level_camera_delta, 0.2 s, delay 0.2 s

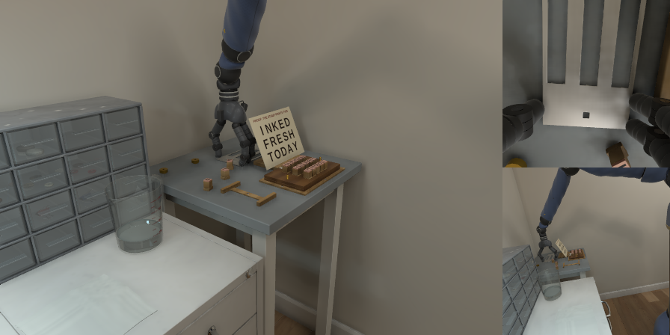R -67 387 1113, 1 100 0, 78 -1 -62, 89, tips 0 -57 177, 15 55 178, -15 56 178. Base. Camera 409, 0 36 93, 100 1 0

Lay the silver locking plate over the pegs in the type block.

R500502500500500500491t500505500i500495500m500495500 B500500500
